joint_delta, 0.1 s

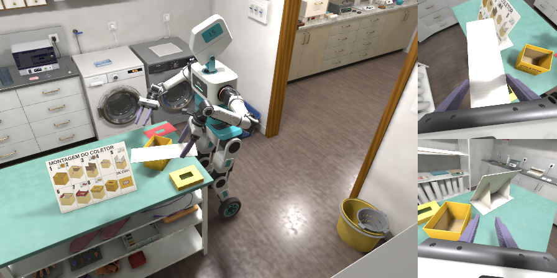R joints 51 27 -48 114 -142 66 25, 571 9 216, 67 55 -49, 64 -77 0, 46. L joints 102 76 -69 83 -85 94 -11, 508 487 330, 47 -16 -87, -34 -94 -1, 108. Torso joints 390. Base. Camera 1003 1633 1348, -39 -69 -61, -87 49 1

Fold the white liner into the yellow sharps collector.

R499503502501503498498500 L500498500501499501502494 B500500510
